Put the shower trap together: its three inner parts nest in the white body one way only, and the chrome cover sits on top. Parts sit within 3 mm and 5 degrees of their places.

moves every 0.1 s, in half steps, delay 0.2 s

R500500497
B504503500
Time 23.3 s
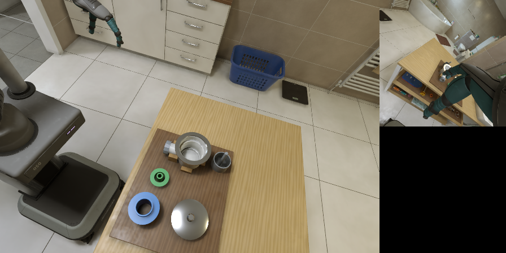C556 R449597391500600500593500462080t513490603i518589604m503590605e374554338

B515511500
B528521500
B538528500
B540530500
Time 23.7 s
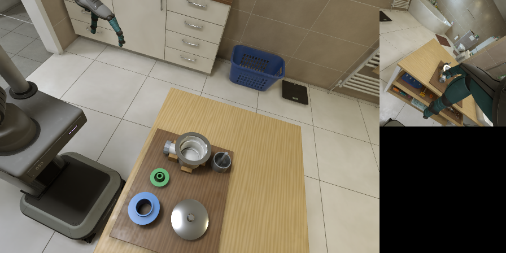C556 R452597392500600500593500463080t513490603i518589604m503590605e376554338

B536527500
B525519500
B512509500
hold
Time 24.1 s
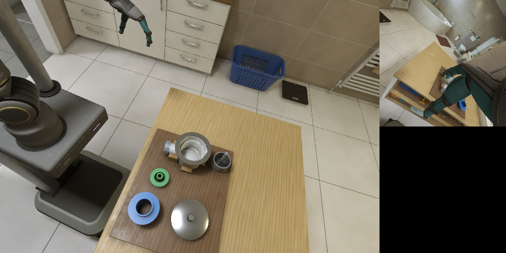C556 R472598397500600500593500462080t513490603i518589604m503590605e394554343

R495496497
hold
hold
hold
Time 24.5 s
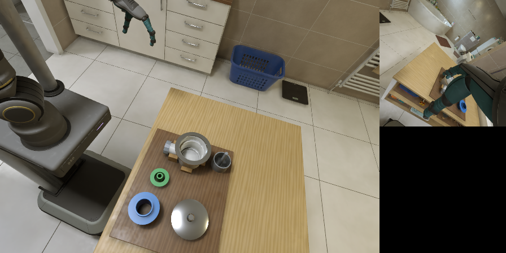C556 R473597397500600500593500462080t513490603i518589604m503590605e398554344

hold
R512504487t500503501i500497501m500497500
R529510472t500509501i500491501m500491500
R554520449t500512501i500489501m500488500
R573528429t500512500i500488500m500488500
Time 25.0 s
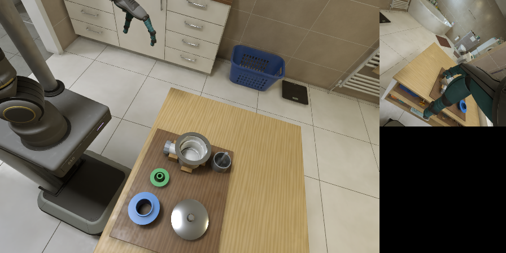C556 R474597397500600500593500463080t513490603i518589604m503589605e398554344

R591536413t500511500i500490500m500488500
R599542404t500511500i500489500m500488500
R605544398t500513500i500489500m500488500
R606544397t500512500i500489500m500489500
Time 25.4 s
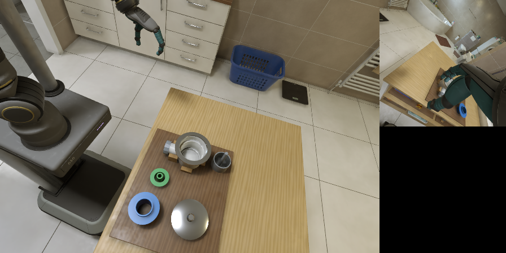C556 R484601388500600500593500462058t513504605i518574606m503575605e399554344

R608544398t500504500i500498500m500499500
R608544398t501513498i500492499m500495499
R606546400t500502500i500497500m500497500
R605548398t500507499i500493499m500496500
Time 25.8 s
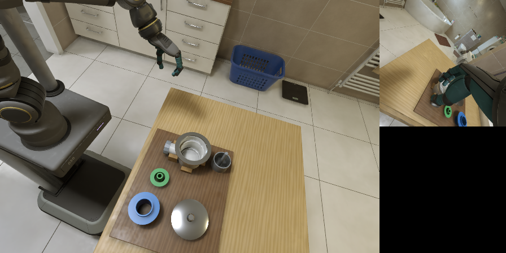C556 R500608373499600500593501462033t513517605i518562606m503562605e406554344

R605550398t501515496i500488497m500493498
R605552398t500498500i500501500m500499500
R605554401m500501500
R603556402m500503501
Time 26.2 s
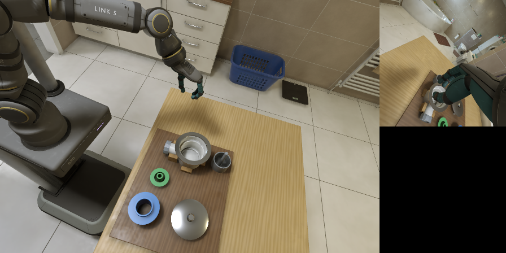C556 R517616358499600500593501462019t513525603i518555604m503559605e417556344

R603558402
R602562404
R597570408
R590574414
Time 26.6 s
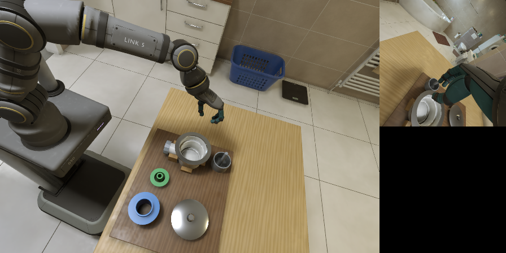C556 R534625342499600500593501462026t513520604i518559605m503559605e432562341

R570568432
R552556451
R530536473
hold
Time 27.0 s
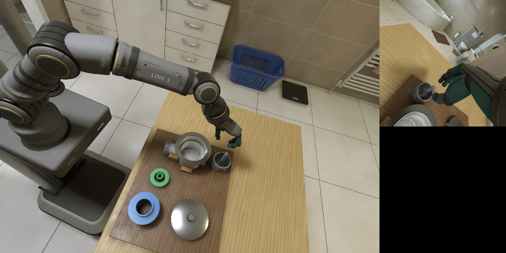C556 R548636329499600500593501462027t513520604i518559605m503559605e446573336

R504506496
hold
hold
hold
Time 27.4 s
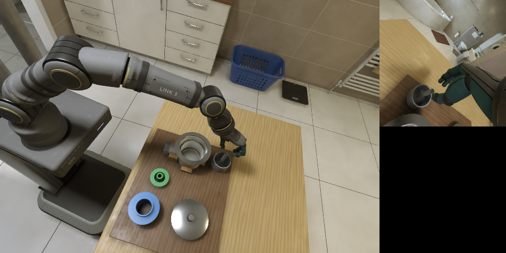C556 R552640325500600500593500462027t513520604i518559605m503559605e450577335

hold
R499516499
R499534499
R500550500
R500554500t500502500i500497500m500498500
R500544500t500504500i500495500m500495500
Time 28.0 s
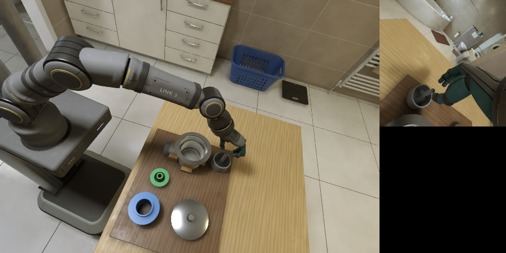C556 R552642325500600500593500462027t513520604i518559605m503559605e450578335

R499534499
R499522499t500504500i500495500m500495500
Rt500503500i500495500m500495500
R500504497t500503500i500495500m500495500
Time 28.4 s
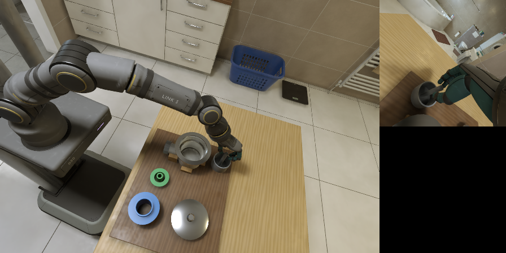C556 R552650326500600500593500463020t513523604i518555605m503556605e452580335

Rt500503500i500495500m500495500
Rt500503500i500496500m500496500
Rt500504500m500497500
hold
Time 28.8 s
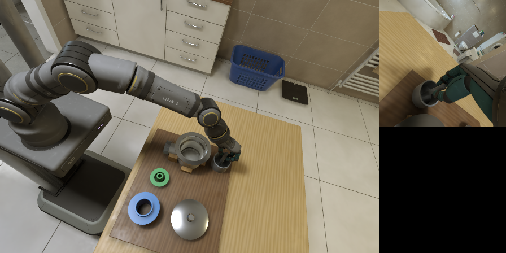C556 R552652325500600500593500462011t513526604i518550605m503550605e452580335

Rt499500500i500498499
Rt500504498i500495498m500499499
Rt500506498i500494498m500498499
Rt501507498
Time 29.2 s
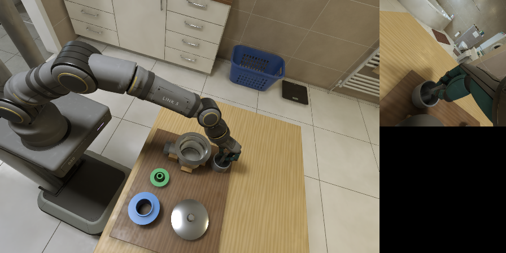C556 R552652325500600500593500462007t513528605i518548606m503547605e452580335

R499498499t501508498i499494498m500498499
hold
Rt501508498m500497499
hold
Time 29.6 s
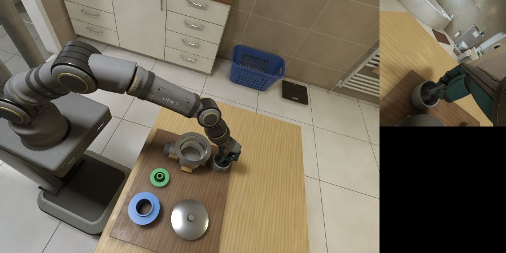C556 R552652325500600500593500462005t513529604i518546605m503547605e452580335

hold
R499488499
R499474499
R500452497
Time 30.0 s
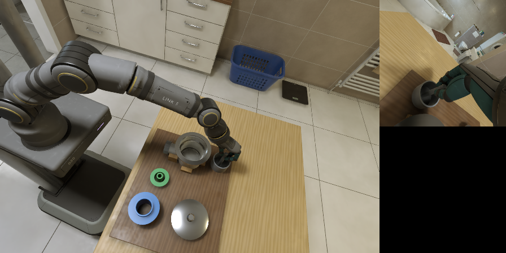C556 R552652325500600500593500462005t513529604i518546605m503546605e452580335

R500432497
R499408499
R494390500
R480386502
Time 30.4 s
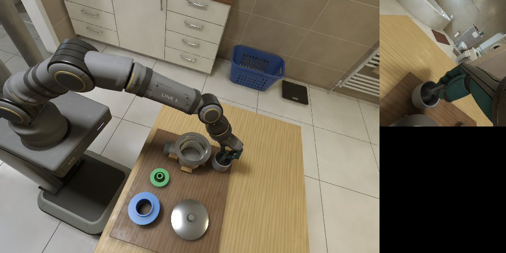C556 R552646325500600500593500462004t513529604i518547605m503546605e451578335

R459396505
R426426513
R398456518
R381486520t502509497i500493498
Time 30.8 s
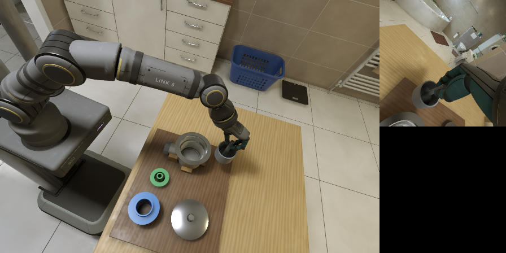C556 R550629325500600500593500463004t513529604i518547605m503546605e446573335

R381504520t502511496i499492497
R401518516t502512496i499491497m501497498
R428522513
R460520506
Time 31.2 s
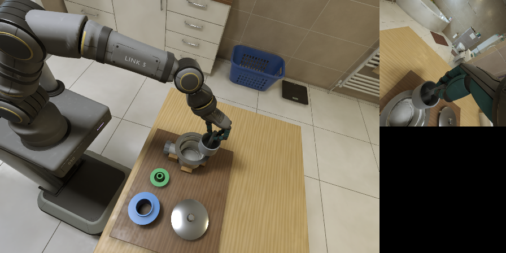C556 R534624328501600500593499462004t513529604i518546605m503546605e431562337

hold
R494504500t501507498i500494498m500498500
hold
R499500499m500497499
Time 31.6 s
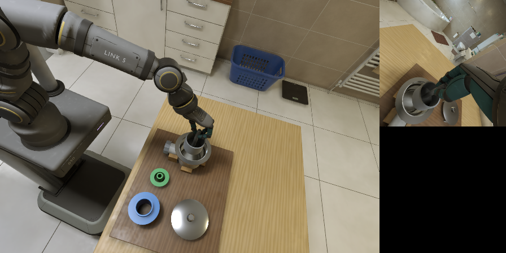C556 R525627330500600500593500462004t513530604i517546606m504546604e424558338

hold
R500506497500500497500
R500516500499500490500
R499536501499500487500
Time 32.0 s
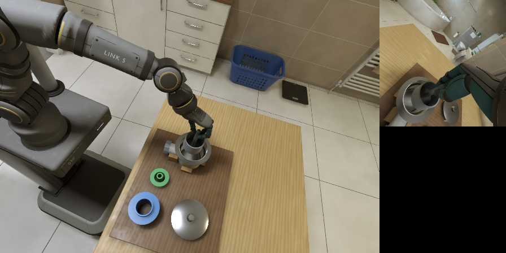C556 R524627330500600500593500462004t513529604i518546606m504546605e423558338

R499558501
R499578501
R500588500
R500584500
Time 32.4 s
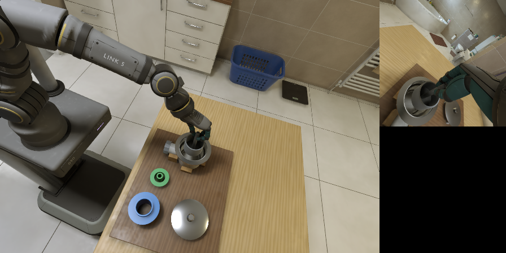C556 R524632330505600499593495462004t513529604i518546606m504546605e423558339

R499568499
R499548499
R500532500
R501522499
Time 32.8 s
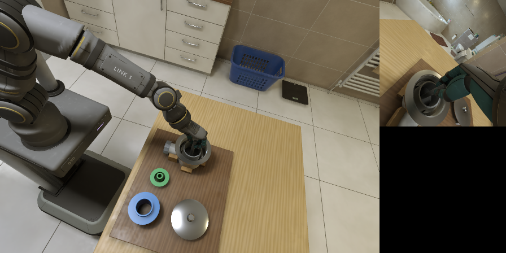C556 R524645331506600500593495462004t513529604i518546606m504546605e428560340

R501516499
R500512497
hold
hold
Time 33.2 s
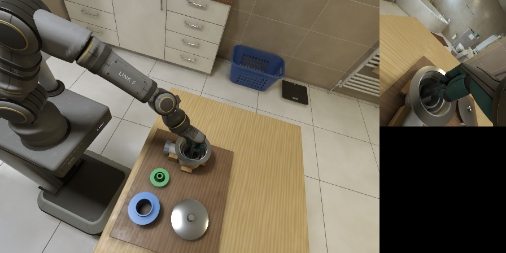C556 R524650331506600499593495462004t513529604i518546606m504546605e431562341

hold
Rt501506498i499496498m500498499
R499498499t500502500i500498500m500499500
Rt500499500i500501500m500501500
Rt500499500i500501500m500502500
Rt500498500i500502500m500502500
Rt500498500i500503500m500503500
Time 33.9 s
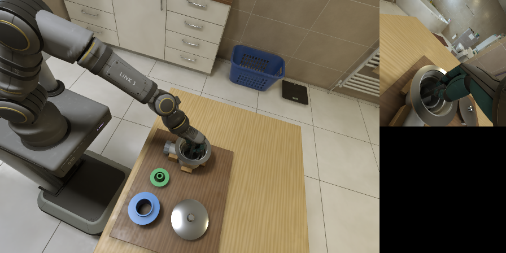C556 R524650331506600500593494462007t513528604i518547606m504547605e431562341

Rt500494500i500507500m500507500
Rt500492500i500510499m500510500
Rt500495500
Ri500505500
hold
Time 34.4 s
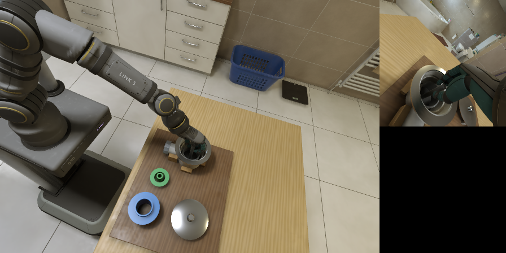C556 R524650331506600500593494462018t513523604i518554606m504554605e431562341

R500492497
R500478497
R496456493t500495500i500504500m500505500
R488436484t500489500i500510500m500511500
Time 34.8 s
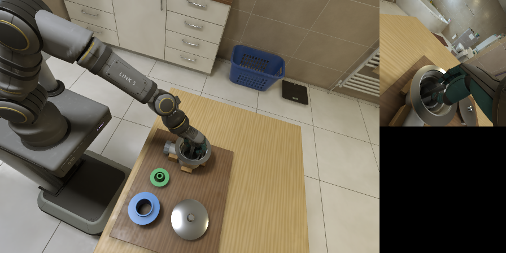C556 R524650331506600499593495462026t513520604i518559606m504558605e431562341

R470430460t500484500i500515500m500515500
R449440431t500483500i500517500m500517500
R429458405500500503500
R420476392t500493500
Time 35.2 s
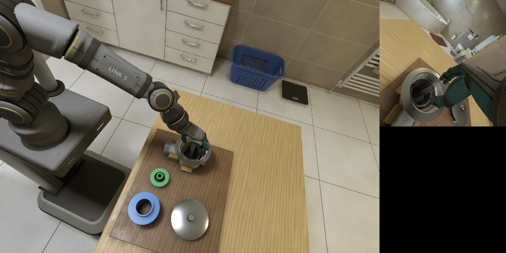C556 R522641327506600499592494462049t513509605i518571606m504571605e426559339

R414492386500500506500
R414504386
R413514385500500506500
R414524386
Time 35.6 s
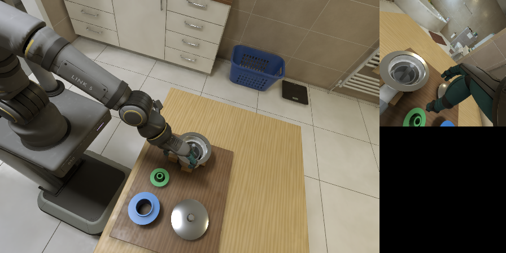C556 R510637311505600500593496462068t513499605i518580606m504580605e415556336

R418538391501500504500
R425552398501500504500
R438560416
R455560438498500504500
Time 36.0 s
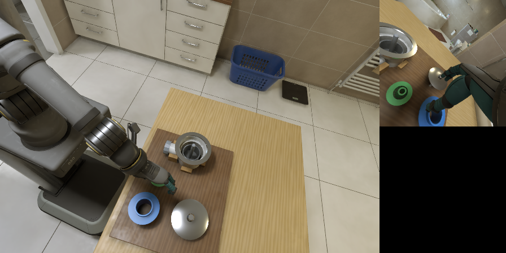C556 R496641293502600500593498462068t513499605i518580606m504580605e411555334

R472546463
R487528482
R495512494
hold
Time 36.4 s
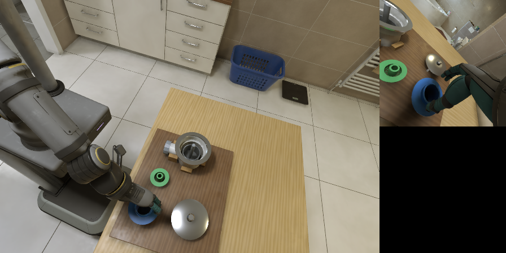C556 R489650283501600500593499462068t513499605i518580606m504580605e413557328

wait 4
R501500499
hold
R503500500
hold
hold
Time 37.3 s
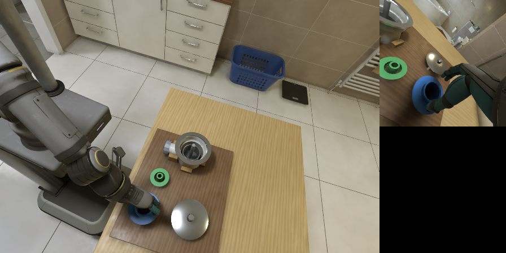C556 R489651283500600500593500462068t513499605i518580606m504580605e413557328

hold
R499510499
R499522499
R499532499501500501500
R501532499
